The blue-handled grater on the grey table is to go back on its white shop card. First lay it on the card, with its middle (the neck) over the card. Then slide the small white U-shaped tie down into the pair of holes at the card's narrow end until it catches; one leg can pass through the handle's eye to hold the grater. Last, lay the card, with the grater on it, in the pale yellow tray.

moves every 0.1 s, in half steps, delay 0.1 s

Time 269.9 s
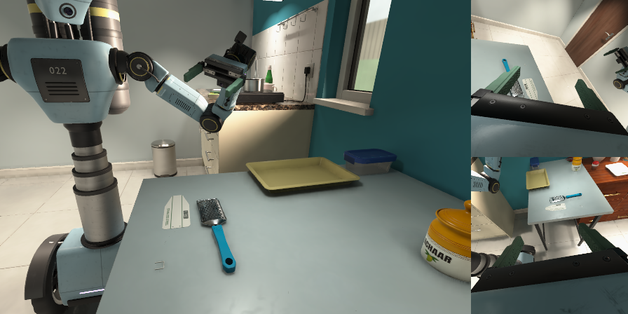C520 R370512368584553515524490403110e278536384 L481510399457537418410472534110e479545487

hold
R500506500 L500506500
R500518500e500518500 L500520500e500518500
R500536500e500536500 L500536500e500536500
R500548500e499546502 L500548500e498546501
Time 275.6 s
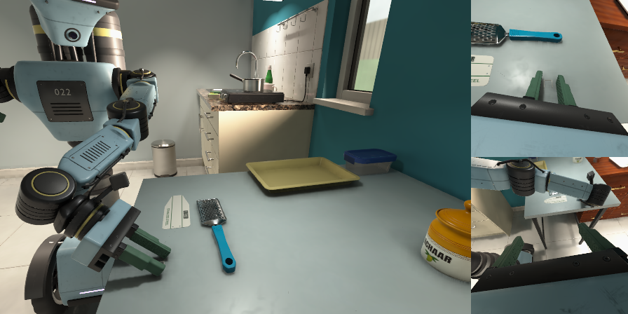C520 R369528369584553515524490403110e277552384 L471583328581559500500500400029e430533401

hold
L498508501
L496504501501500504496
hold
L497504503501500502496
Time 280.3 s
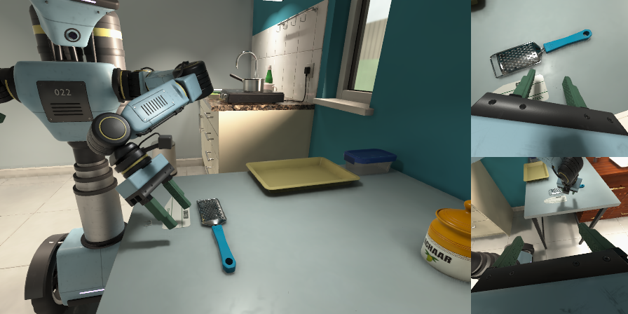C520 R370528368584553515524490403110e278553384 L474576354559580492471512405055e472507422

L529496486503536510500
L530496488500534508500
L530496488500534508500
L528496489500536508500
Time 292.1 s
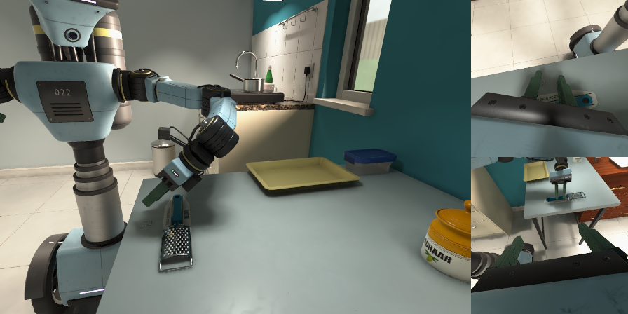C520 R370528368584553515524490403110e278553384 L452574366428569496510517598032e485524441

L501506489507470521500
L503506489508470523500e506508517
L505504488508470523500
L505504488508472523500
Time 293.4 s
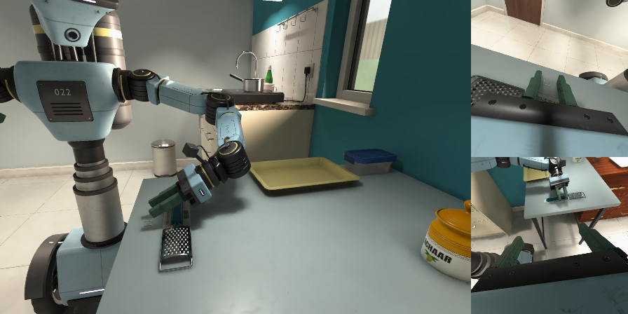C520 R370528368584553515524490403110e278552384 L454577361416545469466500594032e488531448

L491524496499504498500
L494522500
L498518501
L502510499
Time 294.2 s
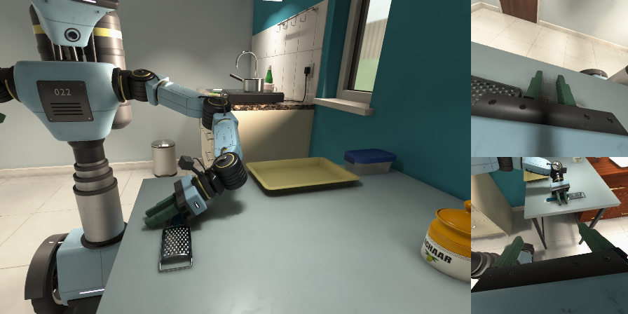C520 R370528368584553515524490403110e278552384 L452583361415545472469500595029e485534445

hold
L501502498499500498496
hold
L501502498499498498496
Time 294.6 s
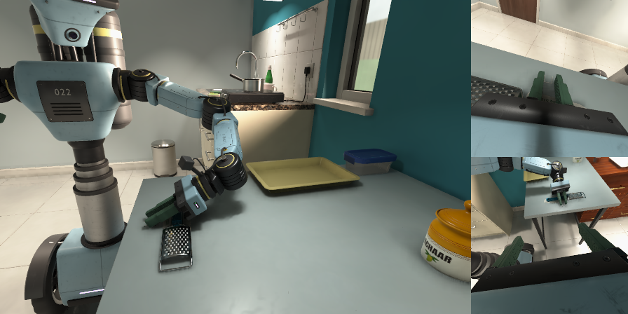C520 R370528368584553515524490403110e278553384 L452583361415546473470500595022e485534445

hold
L501502498500500500496
hold
L500500500499500498496
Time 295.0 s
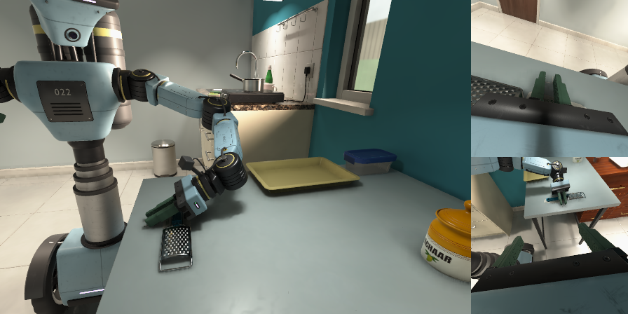C520 R370528368584553515524490403110e278553384 L452583360415545473469499595017e485534445

hold
hold
hold
L498490501501500496500
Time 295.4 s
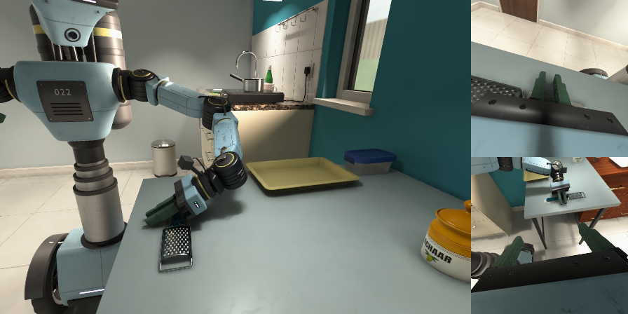C520 R370528368584553515524490403110e278553384 L452583360416546473469500595017e485534445

L495478505503500489500
L492474510505500480500
L493478512506500474500
L493482514507500469500
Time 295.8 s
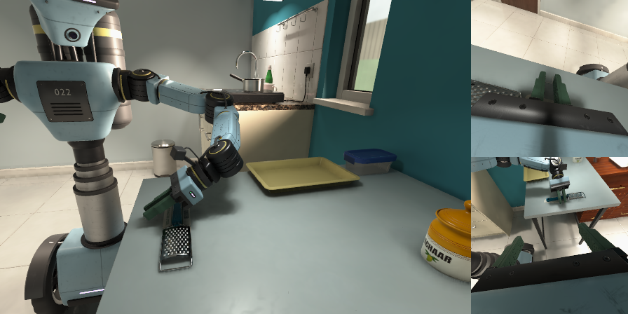C520 R370528368584553515524490403110e278552384 L451579362421556474469501595017e487530447

L494486516508500467500
L496488517509500465500
L499490519509502465500
L503490520509502465500
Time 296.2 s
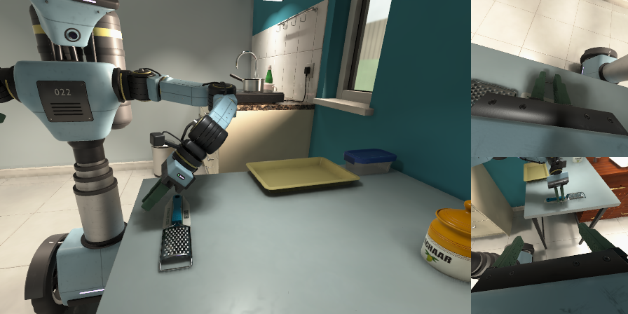C520 R370528368584553515524490403110e278553384 L449576365437575478470503595017e490522450

L506490521509500465500e502468501
L508492523509500465500e501468498
L508494523509502465500e498474494
L510496524512502466500e496476493
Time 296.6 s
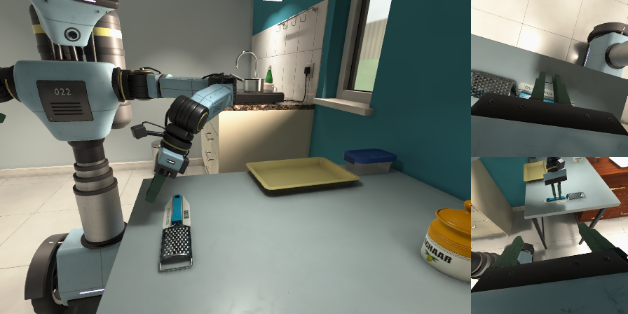C520 R370528368584553515524490403110e278552384 L451574370459590484472505596017e490515451

L512496524512500466500
L512498524509500465500
L515500525509502465500
L515502525512502466500
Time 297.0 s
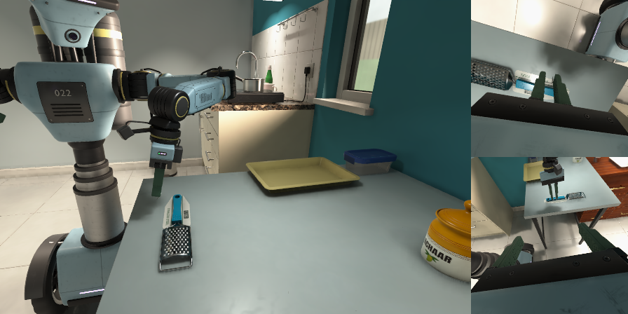C520 R370528368584553515524490403110e278553384 L453573375484598491474505596017e490511449

L515504525512502466500
L515504525511502464500
L517504527511502464500
L515504527512502466500
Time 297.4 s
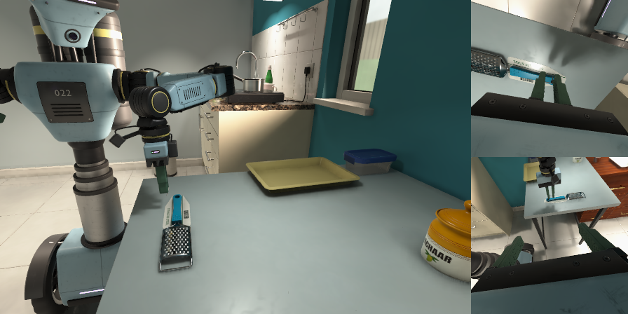C520 R370528368584553515524490403110e278553384 L457574381509600499477503597017e488508446

L515506527512500466500
L513508526512500466500
L512506524510502468500
L506502515507502480500
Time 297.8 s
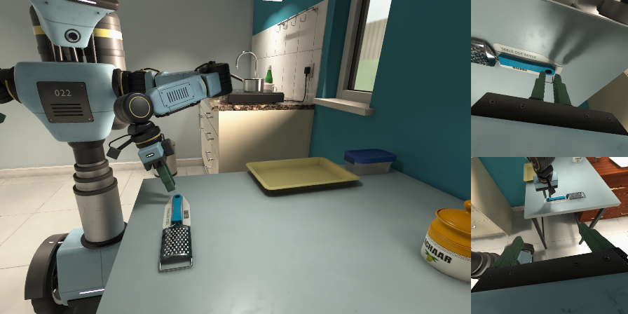C520 R370528368584553515524490403110e278553384 L460575386534594507478501598017e486507441

hold
L500500500
hold
L500502500
L500512500
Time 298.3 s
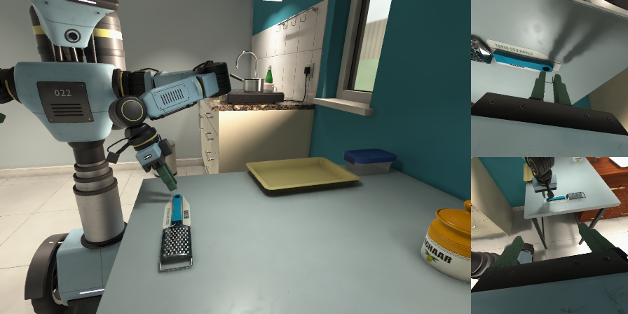C520 R370528368584553515524490403110e278553384 L461576388540591509479500598017e485507439

L501522502
L501524502
L498520501
L498518501
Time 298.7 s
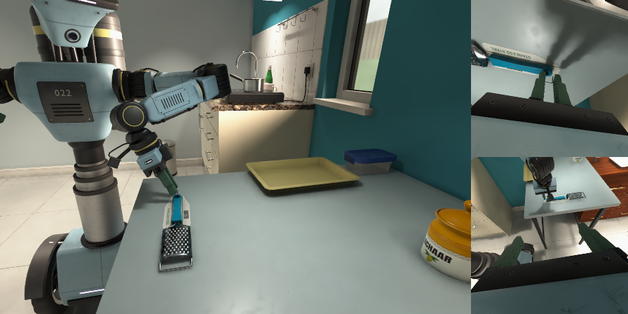C520 R370528368584553515524490403110e278553384 L461579388540591509479500598017e485508439

L500516500
hold
hold
hold
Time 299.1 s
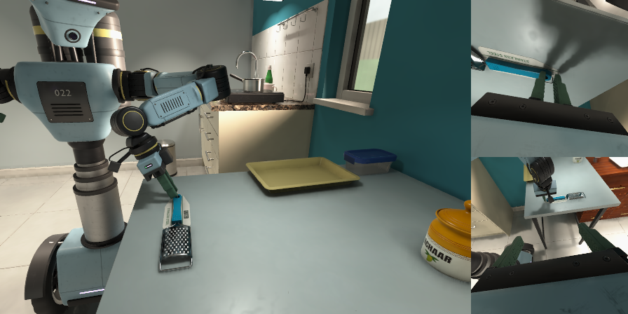C520 R370528368584553515524490403110e278553384 L460581388540591508479500598017e484509438

L502504499
L502502499
L502500499
L502500499500500500510
L500500500500500500508
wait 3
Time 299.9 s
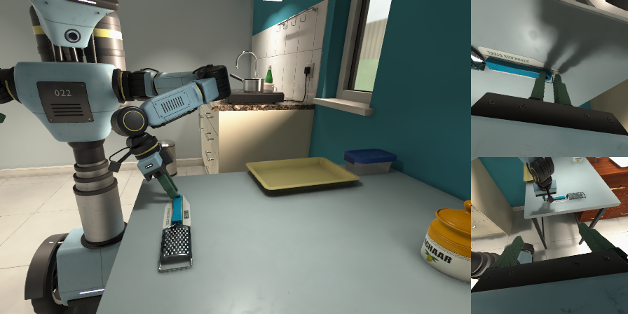C520 R370528368584553515524490403110e278553384 L461581388540591509479500598023e484509438

hold
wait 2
L500484500
L500472500499500502493e502480506
L502478501497500513500e513484526
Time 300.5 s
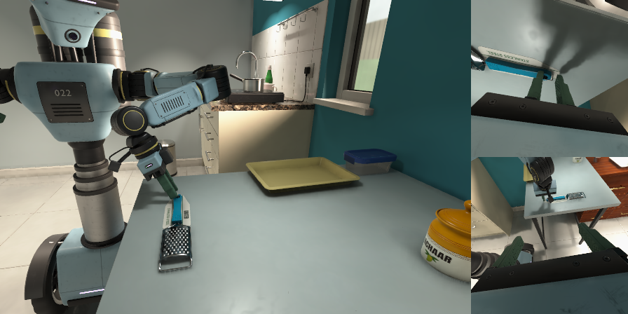C520 R370528368584553515524490403110e278553384 L461580388540591509479500598025e485509439

L507494502494500526485
L509504502494500533500
L507504502492502533491
L505504503493502535500
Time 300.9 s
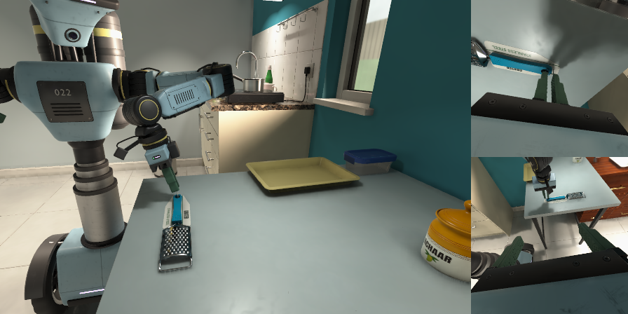C520 R370528368584553515524490403110e278553384 L462578388524597505479500598009e488508446

L505504503494500533500
L504510501496500524500
L502516499495500514500
L502520499
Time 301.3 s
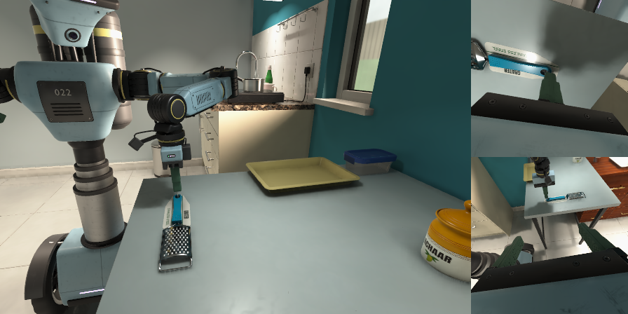C520 R370528368584553515524490403110e278553384 L462579389502600501479500598000e492510455

L500520500
L500524500
L502528501
L502528501
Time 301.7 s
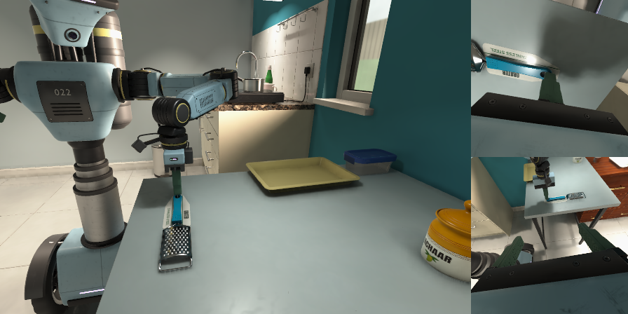C520 R369528369584553515524490403110e278553384 L462581389500600499479501598000e492511456

hold
hold
L501510502
L501494502502500499517
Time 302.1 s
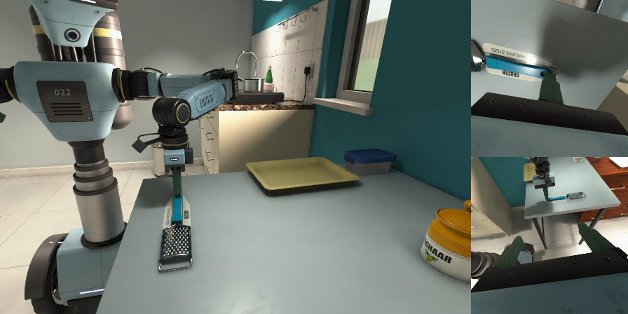C520 R369528369584553515524490403110e278553384 L463581389500600499479501598000e492512456

L501482498498492501500
L500474494494482500540
L502478491491474498533
L503486489489468499500
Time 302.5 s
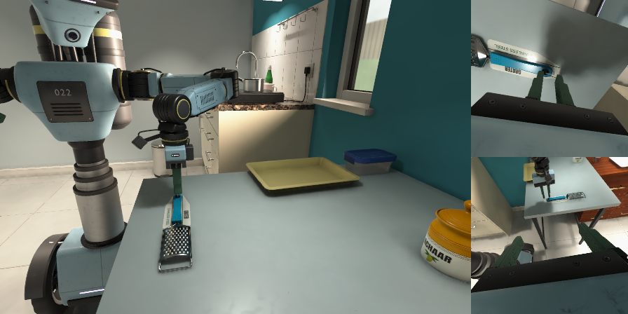C520 R370528368584553515524490403110e278553384 L463578388500600498473502596031e492511457

L503490489487466499500
L501492487488464501500
L503494487488464501500
L503496487488464503500e502496508
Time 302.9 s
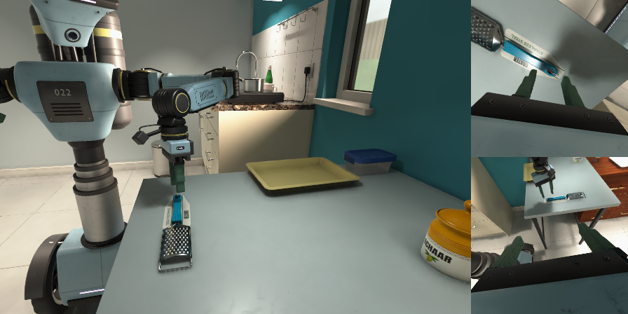C520 R370528368584553515524490403110e278553384 L463575386502599489450510586050e493511459

L503496487486464504500e503496510
L503496487486464504500e503500510
L503498489486464504500e503504510
R500500500 L503498489487464505500e503502510
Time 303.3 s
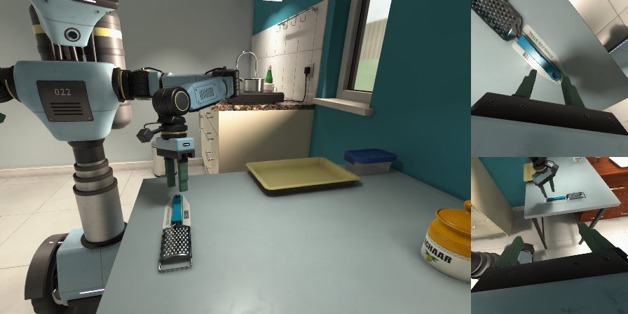C520 R370528368584553515524490403110e278553384 L464574383504598481429516568050e493510460

L503498489487464505500e502500508
L503500489485464506500
L503500487486466508500
L503500489486466510500
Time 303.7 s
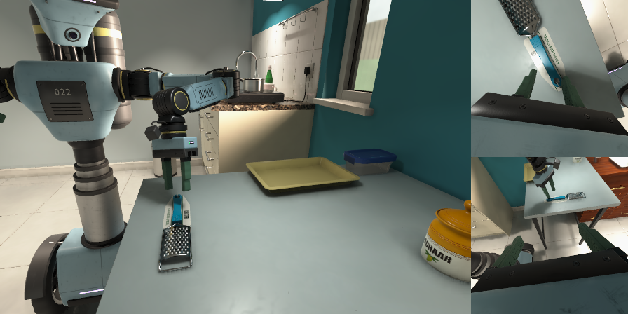C520 R370528368584553515524490403110e278552384 L464574380506596472413519545050e493511462

L501500487486466510500
L501500489484466510500
L503500489484466510500
L503500489484466510500
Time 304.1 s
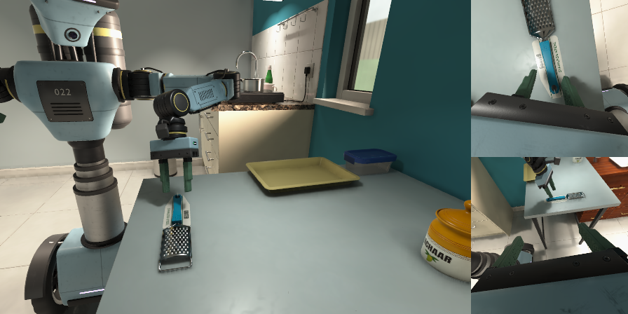C520 R370528368584553515524490403110e278553384 L465574378507593464403515519050e494512464

L501502489485466512500
L501504489485466512500
L503502489485468512500
L504502491485470512500
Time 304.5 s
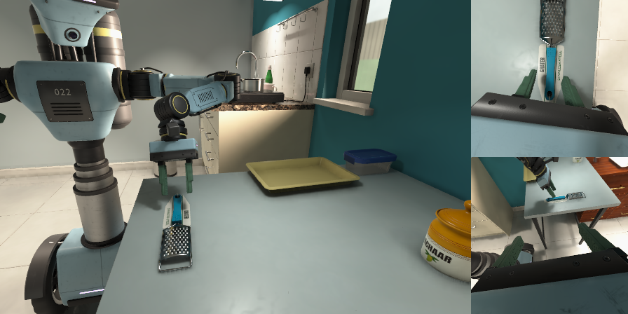C520 R370528368584553515524490403110e278553384 L465574376510589456401507492050e494514465

L502500493490482509500
L499502498497494503500
hold
hold
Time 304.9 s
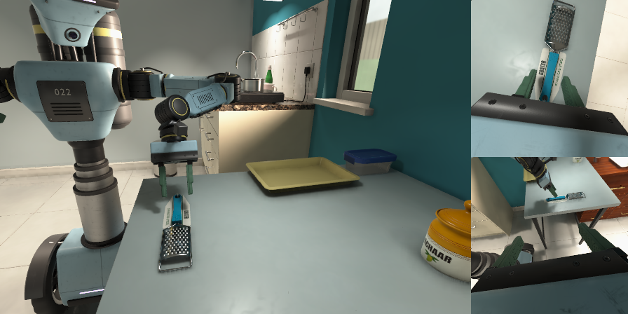C520 R370528368584553515524490403110e278553384 L466575374511586451402500478050e494515466

L501506498486500495500
L501512496471500493500
L499516496467500492500
L499518496469500493492
